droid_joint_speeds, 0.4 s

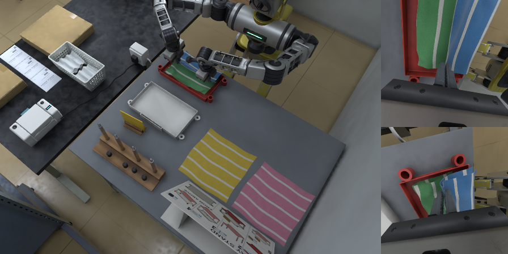R joints 95 72 -84 120 -75 104 -36, 324 -297 57, -18 2 -98, -98 7 19, 7. L joints 107 -6 -99 81 120 -84 -11, 338 -107 57, -19 1 -98, -98 7 19, 2. Torso joints 236. Base. Camera 1106 288 1236, -38 -25 -89, -54 84 -1

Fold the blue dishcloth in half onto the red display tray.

[-0.07, -0.20, -0.05, -0.35, 0.02, 0.06, -0.13, 0.94, -0.15, -0.07, -0.01, -0.38, 0.05, -0.17, -0.27, 1.00, 0.000, 0.000, 0.000, 0.000]
